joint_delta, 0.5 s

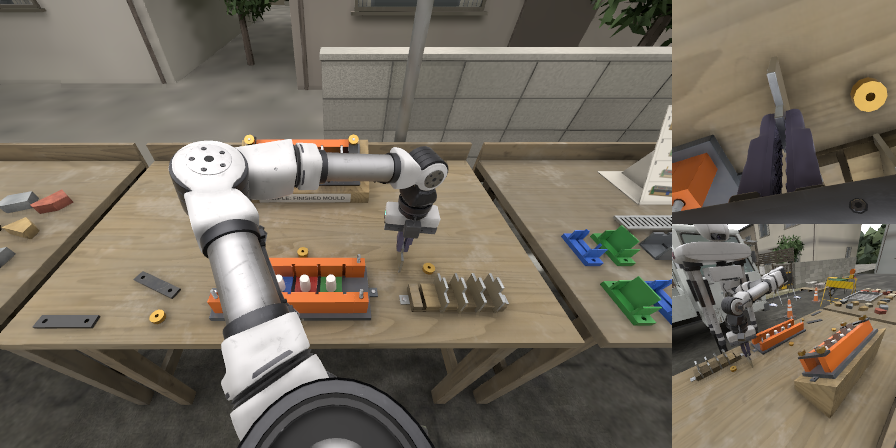R joints -35 106 96 111 77 79 -68, 673 -165 73, 0 0 -100, -12 -99 0, 5. Torso joints 598. Base. Head 0 45. Camera 252 0 572, 71 0 -71, 0 -100 0

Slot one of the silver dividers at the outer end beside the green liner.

R379518379575444578493495 B500500500
